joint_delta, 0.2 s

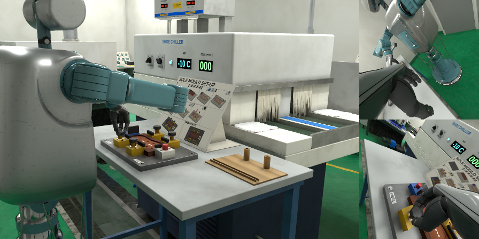R joints 83 9 -89 119 39 -96 89, 393 58 83, 0 1 -100, 96 29 0, 21, tips 8 29 123, 24 63 125, 6 66 125. L joints 89 70 -75 77 122 -106 -101, 419 423 152, 0 0 -100, 43 90 0, 64, tips 15 -7 124, 21 -87 126, 4 -86 125. Torso joints 293. Base. Camera -454 -997 442, 74 64 -23, 66 -75 1

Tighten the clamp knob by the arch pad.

R501455495470510410617485t515535485i497483494m499479491 L499501500502500502501501t500500500i500500500m500500500 T501 B500500500
